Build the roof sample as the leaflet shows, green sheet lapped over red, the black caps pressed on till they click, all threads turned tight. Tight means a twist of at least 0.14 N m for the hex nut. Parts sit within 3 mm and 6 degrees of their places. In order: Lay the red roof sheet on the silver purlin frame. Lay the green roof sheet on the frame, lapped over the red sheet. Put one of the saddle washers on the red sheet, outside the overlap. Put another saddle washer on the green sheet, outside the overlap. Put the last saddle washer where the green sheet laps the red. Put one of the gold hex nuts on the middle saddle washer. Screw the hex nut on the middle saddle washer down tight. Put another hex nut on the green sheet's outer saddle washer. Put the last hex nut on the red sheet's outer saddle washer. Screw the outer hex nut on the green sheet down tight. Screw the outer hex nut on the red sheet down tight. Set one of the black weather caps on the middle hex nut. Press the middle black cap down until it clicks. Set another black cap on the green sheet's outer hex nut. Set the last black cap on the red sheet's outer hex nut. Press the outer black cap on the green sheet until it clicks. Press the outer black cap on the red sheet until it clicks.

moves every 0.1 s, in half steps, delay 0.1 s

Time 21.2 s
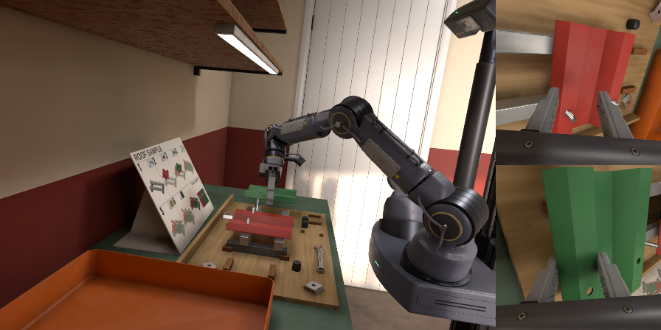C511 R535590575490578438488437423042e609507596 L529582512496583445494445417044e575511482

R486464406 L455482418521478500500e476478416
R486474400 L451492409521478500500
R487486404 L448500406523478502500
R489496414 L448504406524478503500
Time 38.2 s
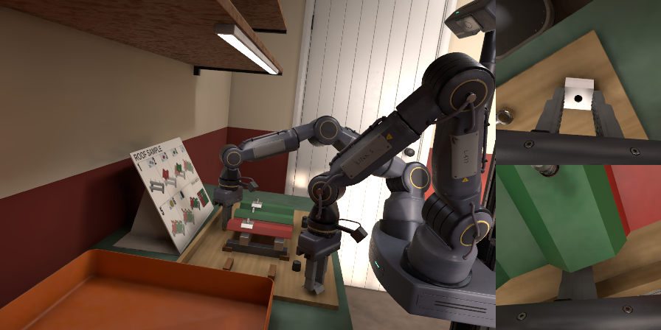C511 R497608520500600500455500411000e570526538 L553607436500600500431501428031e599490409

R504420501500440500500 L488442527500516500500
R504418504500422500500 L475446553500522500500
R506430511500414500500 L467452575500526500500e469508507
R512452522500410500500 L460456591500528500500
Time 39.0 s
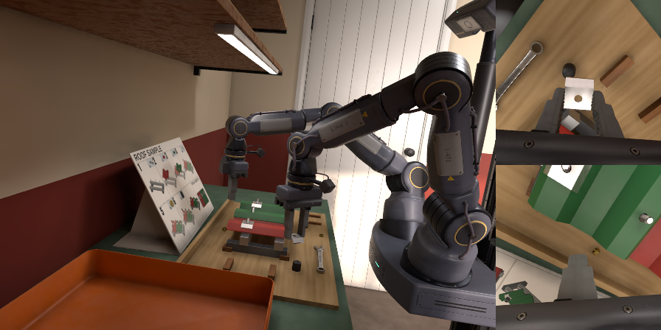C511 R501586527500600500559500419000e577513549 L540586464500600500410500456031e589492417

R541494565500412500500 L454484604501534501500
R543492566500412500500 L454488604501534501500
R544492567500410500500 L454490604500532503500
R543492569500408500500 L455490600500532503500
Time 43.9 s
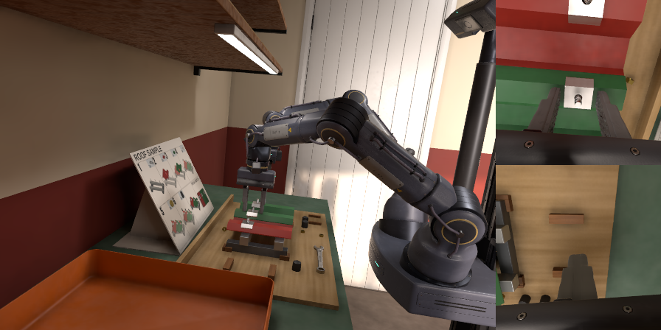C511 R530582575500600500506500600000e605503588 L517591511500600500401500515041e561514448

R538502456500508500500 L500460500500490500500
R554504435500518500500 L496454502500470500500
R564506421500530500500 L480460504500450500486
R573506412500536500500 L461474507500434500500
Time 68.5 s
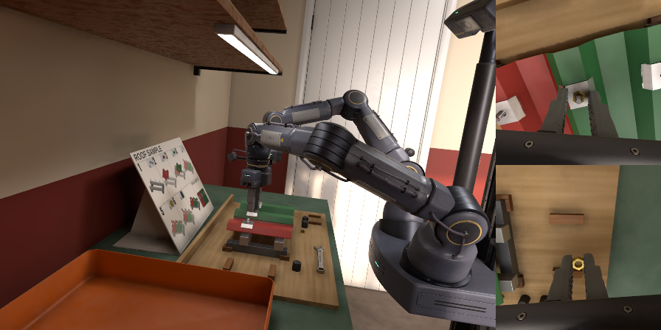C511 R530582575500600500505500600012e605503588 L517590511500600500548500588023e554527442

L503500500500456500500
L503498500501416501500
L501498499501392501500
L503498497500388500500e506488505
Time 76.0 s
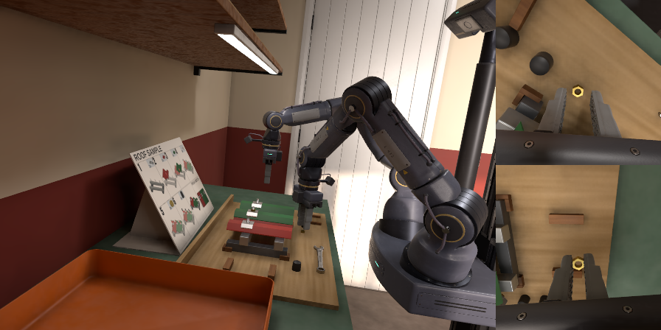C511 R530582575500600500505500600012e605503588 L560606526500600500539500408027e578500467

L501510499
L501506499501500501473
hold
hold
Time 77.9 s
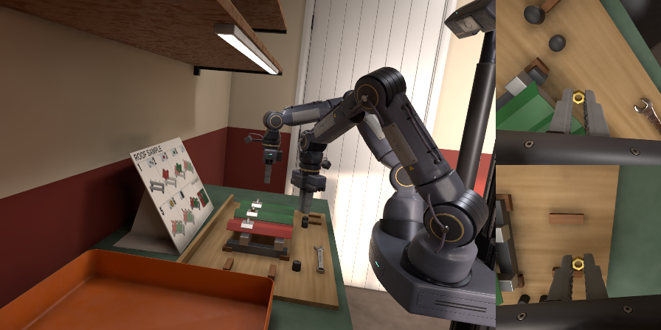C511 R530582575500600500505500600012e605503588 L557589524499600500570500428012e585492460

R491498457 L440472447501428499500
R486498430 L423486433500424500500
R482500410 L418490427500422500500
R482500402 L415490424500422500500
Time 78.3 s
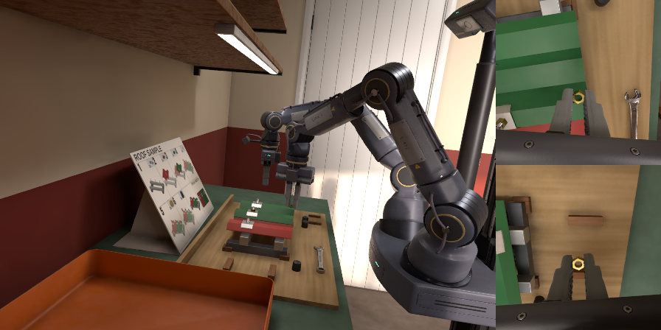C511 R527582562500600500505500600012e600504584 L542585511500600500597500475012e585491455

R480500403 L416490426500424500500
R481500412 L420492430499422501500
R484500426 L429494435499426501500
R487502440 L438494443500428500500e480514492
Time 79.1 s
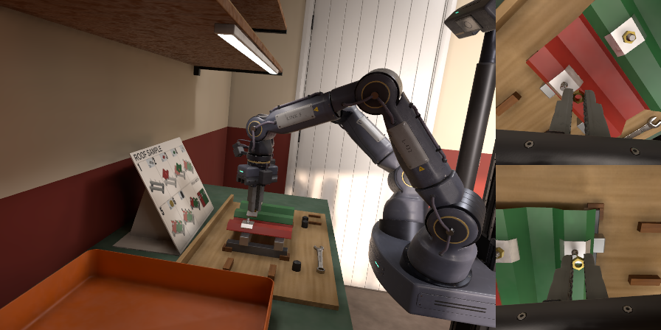C511 R521585536500600500505500600012e589507572 L515584488501600500573500568012e579495453

L487510485500482503500
L494506492500494500500
hold
L503500500500500500500
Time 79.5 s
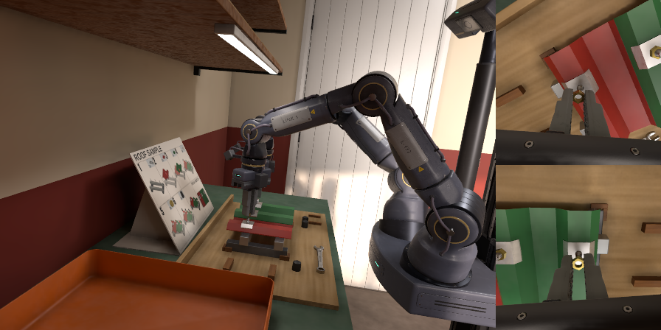C511 R521585536500600500505500600012e588507572 L513585486500600500567500574012e578496453

hold
L503498500
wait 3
L501498501
hold
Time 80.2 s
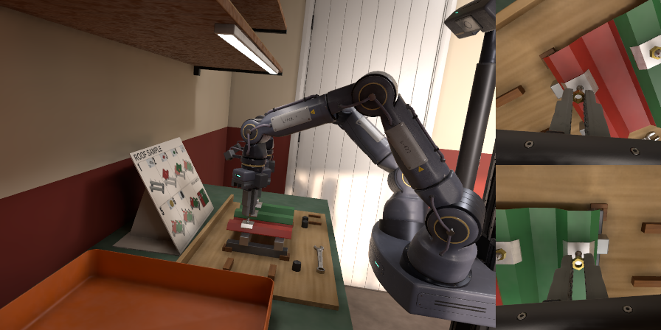C511 R521585536500600500505500600012e588507572 L513585486500600500567500574012e578496453

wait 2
L503500500
R501500499 L503502500
R500504500 L503504500
R501506501 L503506500
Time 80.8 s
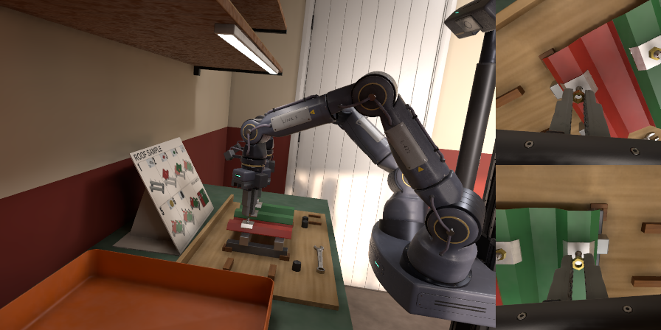C511 R521585536500600500505500600012e588507572 L513585486500600500567500574012e578496453

R503506500 L503506500
R503506500 L503506500
R501506499 L501506499
R501508499 L500506500
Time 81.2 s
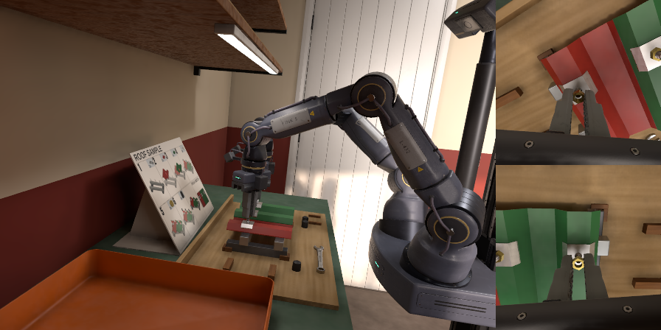C511 R521587536500600500505500600012e588508572 L514587487500600500567500574012e577496454

R501510499 L500506500
R501510501 L500506500
R501508501 L500508500
R501506501 L500508500
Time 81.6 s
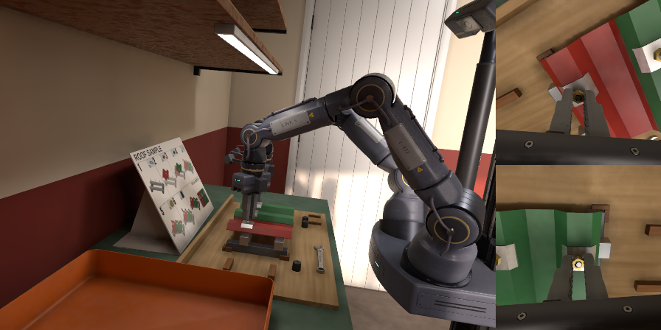C511 R521589536500600500505500600012e587508572 L513588486500600500567500574012e577497454

L500506500
L501504501
hold
hold
R501500499500548500500 L500500500500548500500
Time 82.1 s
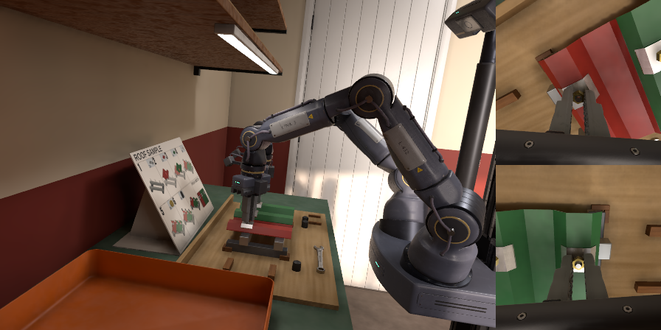C511 R521590536500600500505500600012e587509572 L513590486500600500567500574012e577497454

R501500501500594500500e501492487 L500500500500594500500
R503500500500616500500 L500500500500618500500
R503500500500618500500 L500500500500618500500
R503500500500618500500 L500500500501620501500e482512467
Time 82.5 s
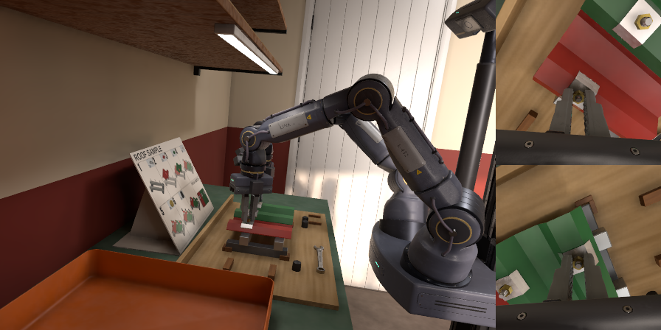C511 R521590536500600500555500583012e588507570 L513590486500600500595500530012e575498450

R503500500500618500500 L500500500501620501500
R503500500500620500500 L500500500500622500500
R503500500500618500500 L500500500499618501500
R503500500500620500500 L500500503500622500500
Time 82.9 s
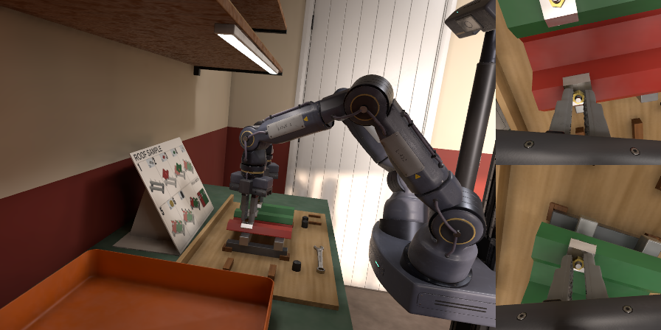C511 R521590536500600500599500513012e589503565 L513590486500600500586500448012e572500444

R503500500500620500500 L500500503500622500500
R503500500500618500500 L500500503501620501500e482520472
R503500500500618500500 L500500503501620501500
R504500498500618500500 L500500503500620500500
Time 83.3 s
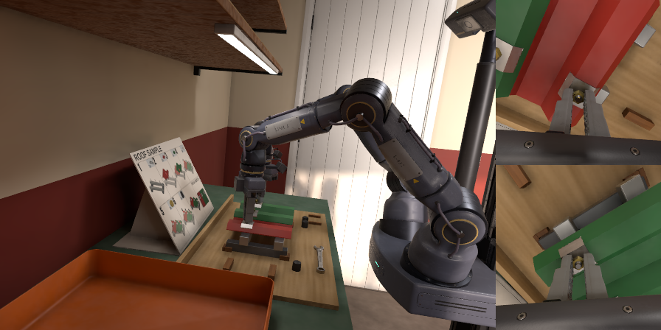C511 R521590536500600500575500434012e590500559 L513590486500600500517500401012e569503439

R504500498500618500500 L500500503499620501500
R504500498500620500500 L500500503501620501500
R503500497500618500500 L501500501501618501500e485522475
R503500497500616500500 L501500501501618501500
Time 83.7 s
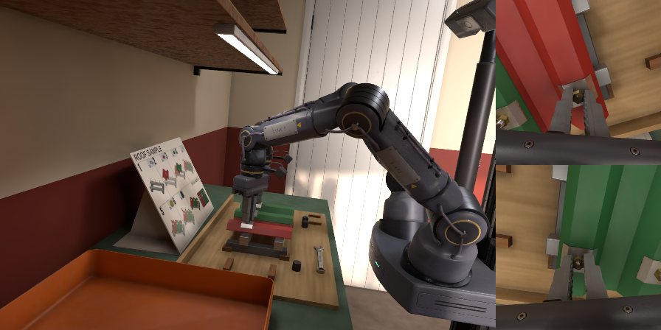C511 R521590536500600500498500400012e591498552 L513590486501600500436500423012e567506435

R503500497499616501500 L501500501501618501500
R501500499499618501500 L501500501501620501500
R501500499500620500500 L501500501499620501500
R501500499500620500500 L501500501499620501500e485526484
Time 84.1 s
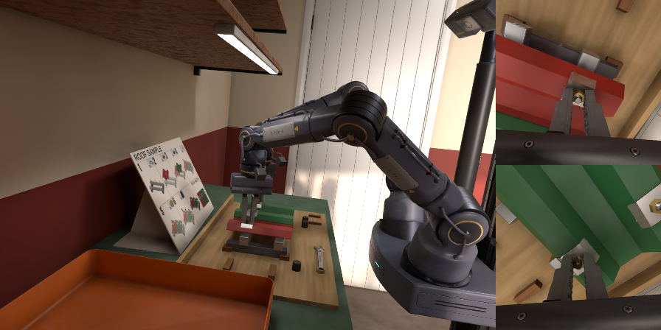C511 R521590536500600500418500443012e591496544 L513590487500600500400500508012e564511430

R501500499500620500500 L501500501500620500500
R501500499500616500500 L501500501501618501500
R501500499500618500500 L501500501501618501500
R501500499500616500500 L501500501500618500500
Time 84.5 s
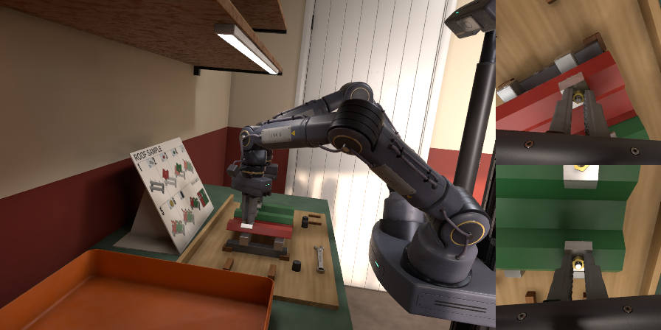C511 R521590536500600500401500515012e592497538 L513590486500600500433500574012e562514427

R501500499499610501511 L501500501500610500511e487526488
R501500499499572501500 L501500501500572500500
R501500499500526500500
hold
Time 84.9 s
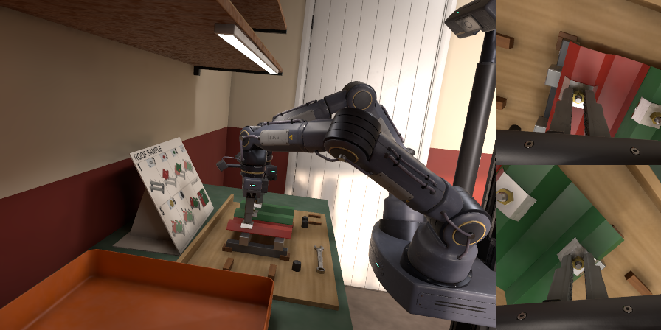C511 R521590536500600500436500577012e592497531 L513590486500600500498500600012e560518425

hold
hold
R503498503500492500500 L503498500500492500500
R501498501500452500500 L503498500500454500500
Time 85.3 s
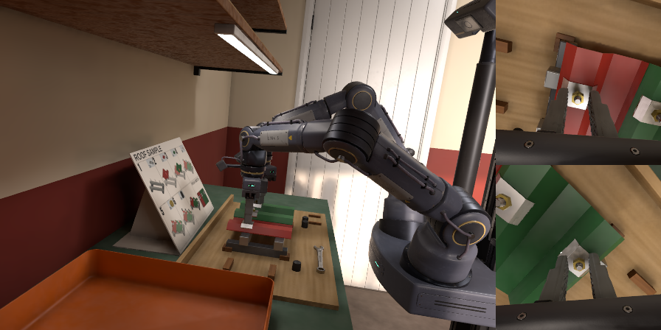C511 R521590535500600500437500578023e592497531 L513590487500600500500500600023e560518425

R501498501500408500500 L501498501501410501500
R501498501500384500500 L501498501501384501500
R503498500500382500500 L504498501500380500500e506484514
R503498500500380500500 L503498500500378500500
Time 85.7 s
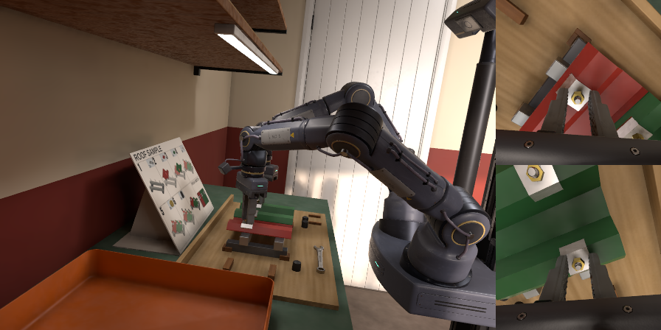C511 R521590536500600500406500535023e592497536 L513590487500600500450499586023e562515427

R501498501500382500500 L503498500500382500500
R501498501500378500500 L501498501500380500500
R503498500500382500500 L501498501501384499500
R503498500500384500500 L501498499501382499500
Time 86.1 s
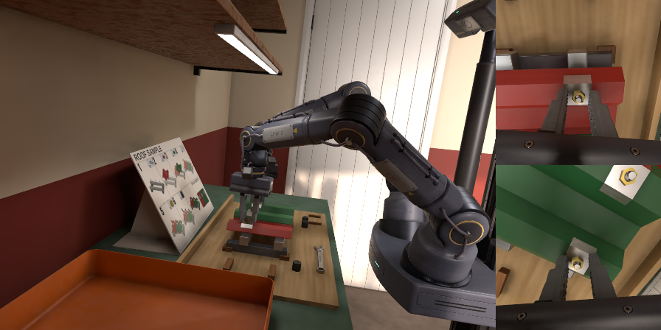C511 R521590536500600500419500442023e591497546 L513590487500600500400500507023e564510431

R503498500500382500500 L501498499500382500500e509488517
R504498501500380500500 L503498500500380500500
R504500501500384500500 L503498500500382500500
R501498501500380500500 L503498500500380500500
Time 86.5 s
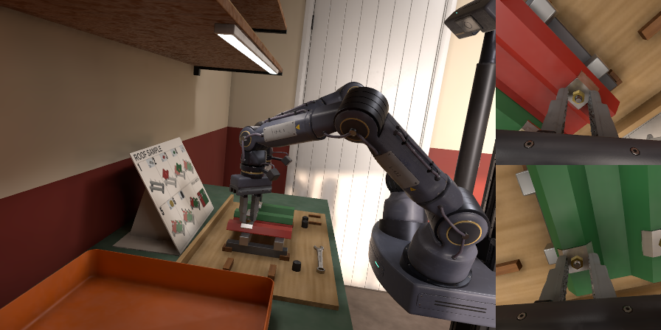C511 R521590536500600500490500401023e591498553 L513590487500600500429500430023e567506435

R501500501500380500500 L501498501500380500500
R501498501500382500500 L500498500500382500500
R503498500500380500500 L501498499500378500500e508488518
R503498500500380500500 L501498499501380501500
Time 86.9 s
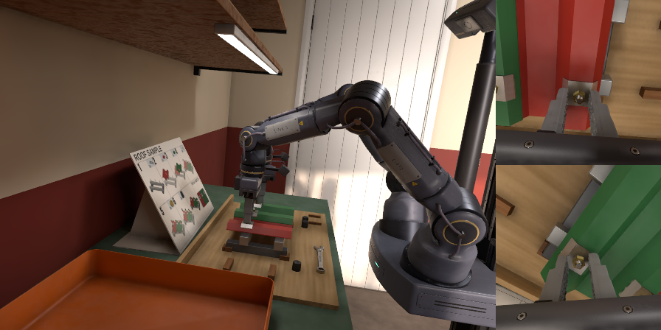C511 R521590536500600500568500427023e590500559 L513590487500600500507500400023e569503440

R501500499500380500500 L503500500501380501500
R501500499501380501500 L503498500500380500500
R503498500501380501500 L501498501500382500500
R503498500500380500500 L501498499500382500500
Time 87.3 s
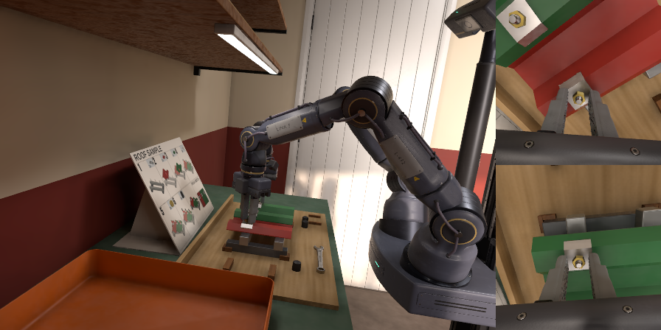C511 R521590536500600500600500494023e589502563 L513590487500600500574500432023e571500443

R503498500500382500500 L501498499501380501500e509494522
R503498500500384500500 L501498499501382501500
R503498500500390500500 L503498500500390500500
R500500500500418500500 L503498500500418500500
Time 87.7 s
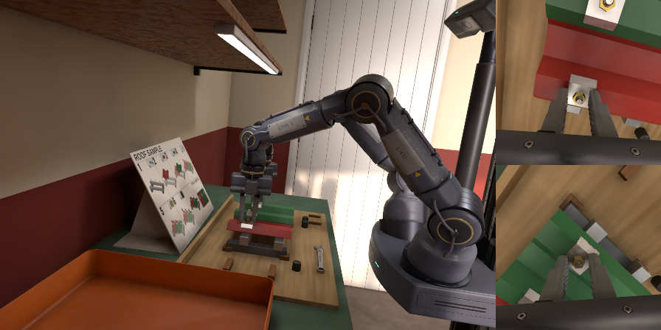C511 R521590536500600500570500571023e588506569 L513590487500600500599500511023e574498448

R500500500501456501477 L503498500500456500477
R501498499501482501500 L501498499500482500500
R503498500500494500500
R503498500
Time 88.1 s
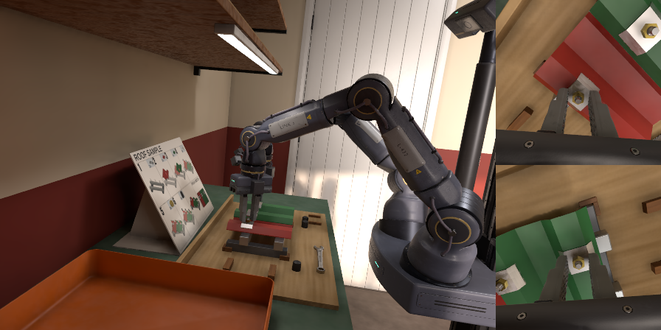C511 R521590536500600500536500593023e588507571 L513590487500600500587500550023e575498452

L503500500
hold
hold
hold
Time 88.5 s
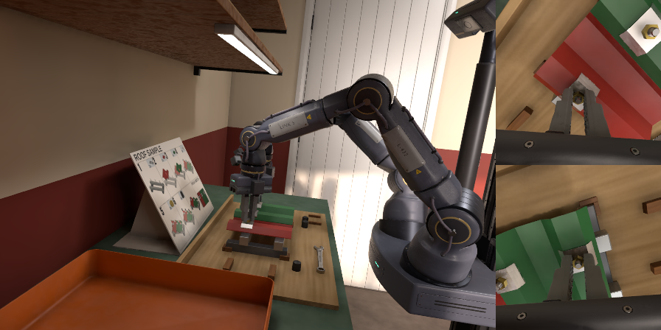C511 R521590536500600500536500593012e588507571 L513590487500600500587500549012e575498452

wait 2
R503498500500548500500 L501500499500548500500
R503498500500596500500 L501500499500596500500
R501498499500618500500 L501500499500618500500
R501498499500620500500 L501500499500620500500
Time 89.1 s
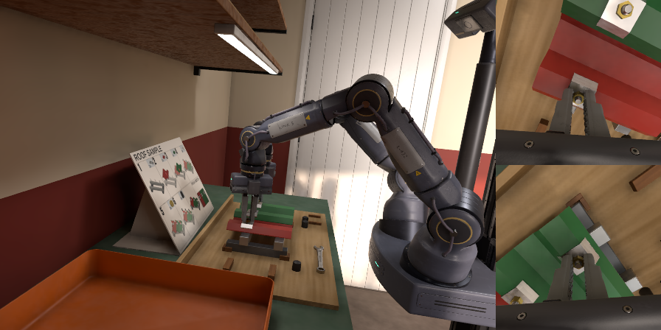C511 R521590536500600500572500569012e588506569 L513590487500600500600500508012e574498450

R501498499500622500500 L501500499500622500500e482516467
R503498500500622500500 L500500500500622500500
R503498500500620500500 L500500500500620500500
R501498499500622500500 L500500500501622501500
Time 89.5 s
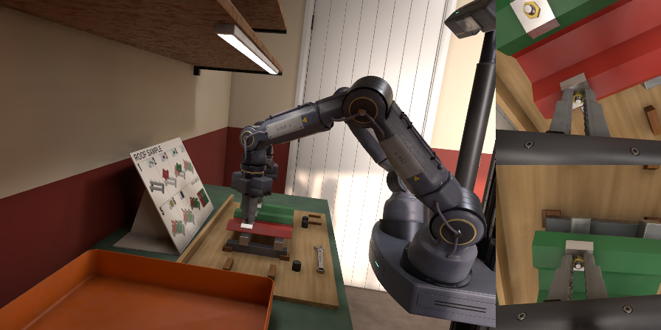C511 R521590536500600500599500489012e589503563 L514590487500600500570499429012e571501443

R501498499500620500500 L500500500501622501500
R501498499500620500500 L499500501501622501500
R501498499500622500500 L499500501499622501500
R501498499500624500500e500494476 L499500501500622503500e482522475
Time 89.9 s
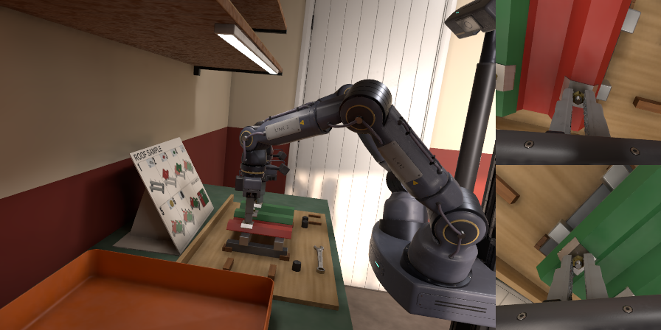C511 R521590536500600500556500417012e590500557 L514590486501600500490500400012e569503439

R501498499500620500500 L499500501501620501500
R501498499500622500500 L499500501501622501500
R501498499500620500500 L500500503501620501500
R501498499500622500500 L500500503500622500500
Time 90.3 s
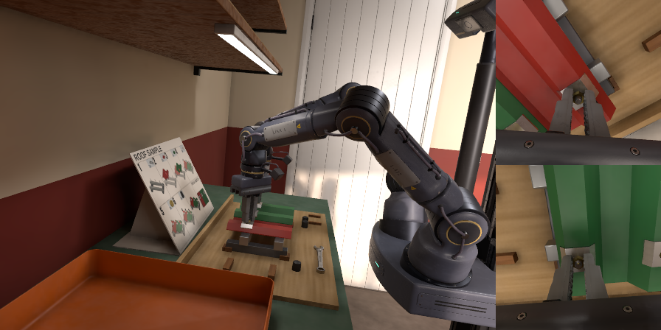C511 R521590536500600500472500404012e591498552 L513590486500600500418500443012e566507434

R501498499500622500500 L500500503500622500500
R501498499500620500500 L502500504501620501500e482526481
R501498499500622500500 L502500504501622501500
R503498500501618501500 L502500504501620501500
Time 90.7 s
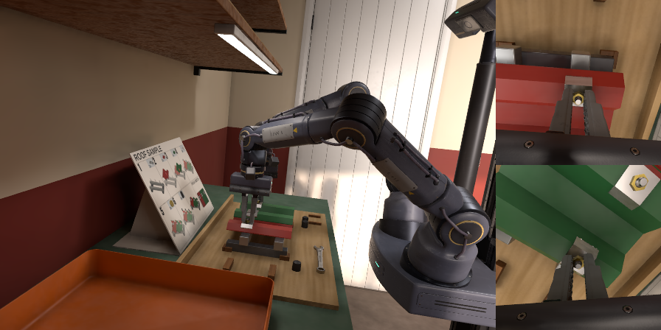C511 R521590536501600500408500460012e591497545 L513590486500600500404500526012e564511430

R503498500501620501500 L502500504500622500500
R503498500500620500500 L502500504500622500500
R501498499499620501500 L503500503500620500500e487530485
R501498499500614500511 L503500503500614500511
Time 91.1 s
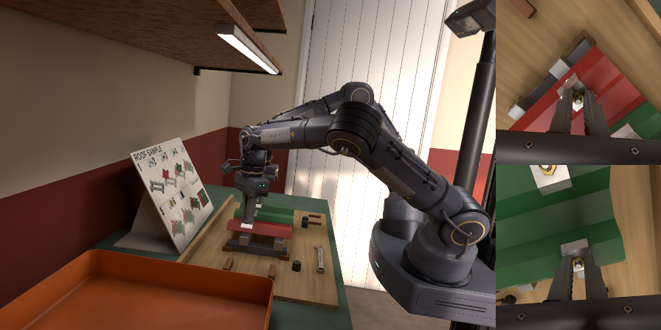C511 R521590536500600500410500544012e592496537 L513590486500600499459501591012e561515427

R501498499500572500500 L503500503500572500500
hold
hold
hold
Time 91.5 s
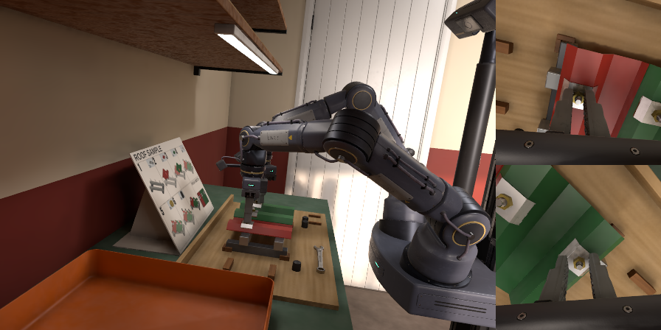C511 R521590536500600500437500578023e592497532 L513590487500600500500500600022e560519425

R503500503
R503500503500492500500 L503498500500492500500
R503498500500452500500 L503498500501452501500
R503498500500410500500 L503498500501410501500
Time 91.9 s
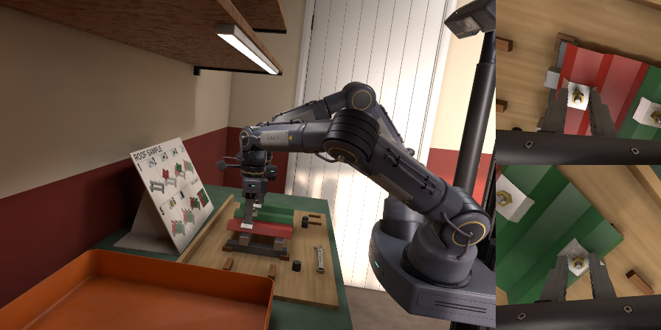C511 R521590536500600500427500568023e592497533 L513590487500600500487500599023e560518425

R501498501501388501500 L501498501501388499500
R503498503500382500500 L501498501501382499500e505486515
R503498500500380500500 L501498501500378500500
R501498501500382500500 L503498500500382500500
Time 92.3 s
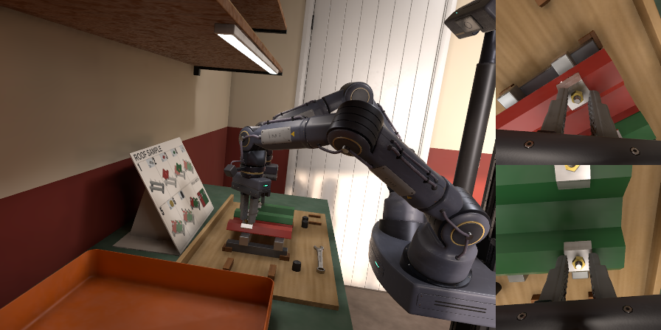C511 R521590536500600500400500503023e592497539 L513590487500600500425500566023e562515427

R503500500500380500500 L503498500500380500500
R501500501500380500500 L503498500500380500500e508484515
R503498500500380500500 L503498500500380500500
R503498500500380500500 L503498500500380500500
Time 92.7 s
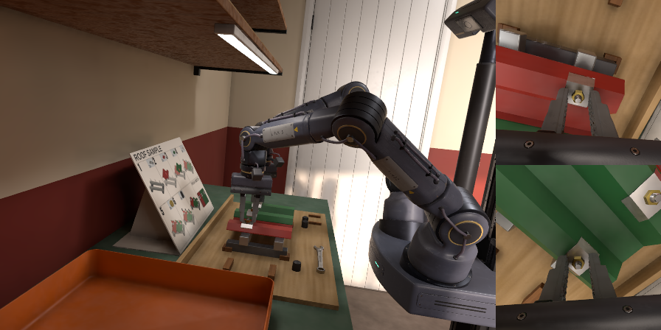C511 R521590536500600500432500427023e591497546 L513590487500600500401500487023e564510431

R503498500500378500500 L503498500500378500500
R501500501500380500500 L501498501501380501500
R503500500500382500500 L500498500500382500500
R503498500500380500500 L501498499501380499500e508490518
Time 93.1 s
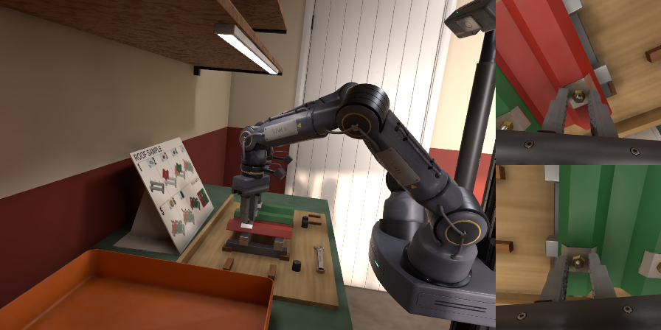C511 R521590536500600500521500402023e591499555 L513590487500600500455500411023e568505436

R503498500500380500500 L503498500501380499500
R500498500500382500500 L503500500500382500500
R501498499501382499500 L501498501500382500500
R503500500500380500500 L500498500501378501500
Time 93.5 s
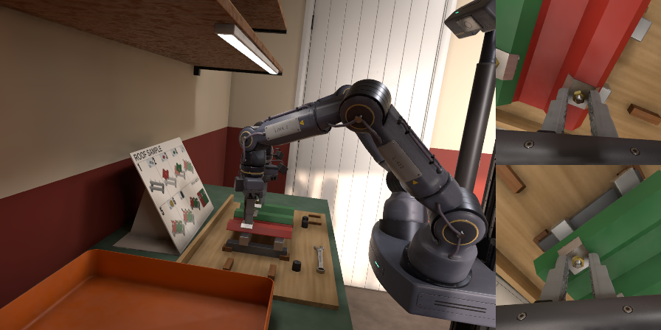C511 R521590536500600500583500444023e590501560 L513590487500600500528500404023e569503439

R503500500500382500500 L501498499500380500500e508490521
R503498500500382500500 L503498500500382500500
R501498499500378500500 L503500500500380500500
R501498499500380500500 L503498500500382500500
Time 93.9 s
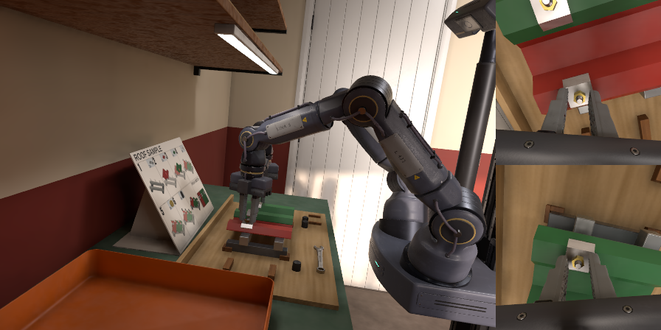C511 R521590536500600500597500526023e589503565 L513590487500600500591500459023e572500444

R501498501500382500500 L503498500500382500500
R503500500499388501500 L501498499501386501500
R503500500499418501500 L501498499501418501500
R501498499500458500477 L503498500500458500477e500502506
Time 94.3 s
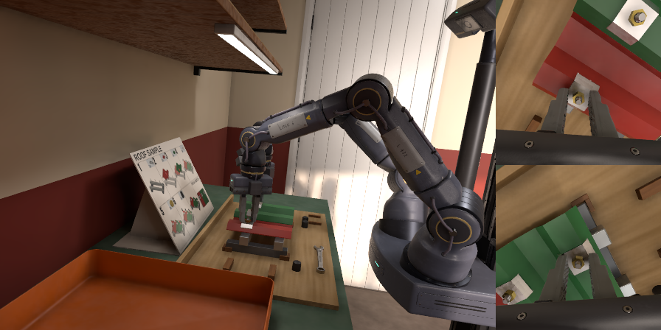C511 R521590536500600500544500590023e588507571 L513590487500600500591500542023e575497451

R501498499500482500500 L501500499500482500500
R501498499501494501500 L501500499
hold
hold
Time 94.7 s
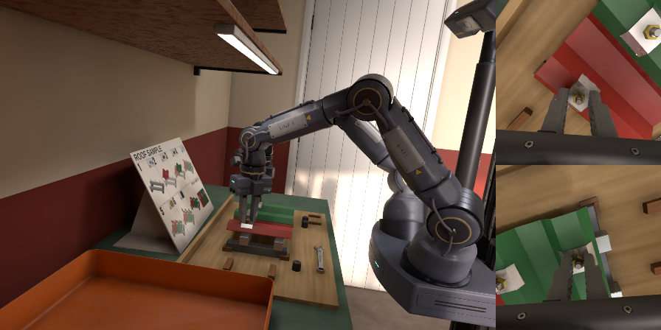C511 R521590536500600500536500593013e587508571 L513590487500600500587500550023e575498451

L503498500500500500500
hold
hold
hold
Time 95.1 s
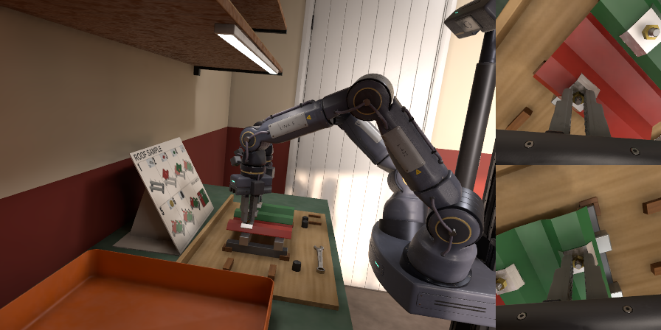C511 R521590536500600500536500593012e588507571 L513590487500600500587500550012e575498451

hold
R503498500500548500500 L501498499500548500500
R503498500500596500500 L501500499499598501500
R503498500500620500500 L501500499499620501500
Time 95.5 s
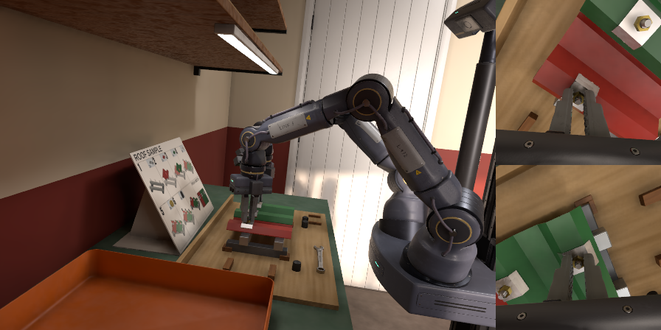C511 R521590536500600500564500577012e588506569 L513590487500600500598500518012e574498449

R501498499500620500500 L501500499499620501500
R501498499500622500500 L501500499500620500500
R501498499500620500500 L501500499500620500500e482518470
R503498500500622500500 L499500499500622500500
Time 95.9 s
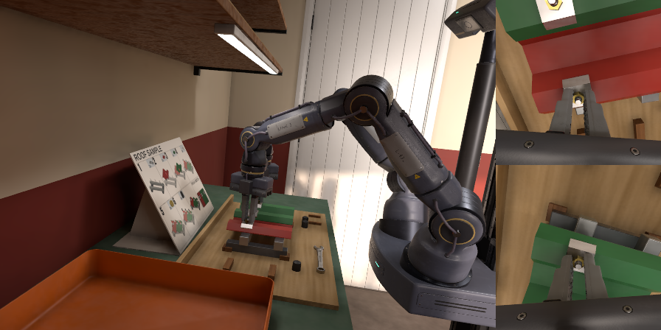C511 R521590536500600500599500511012e589504565 L514590487500600500584500446012e572500445

R503498500500620500500 L499500499500620500500
R501498499500622500500 L499500499500622503500
R501498499500622500500 L497500500500622503500
R501498499500618500500 L499500501500620503500
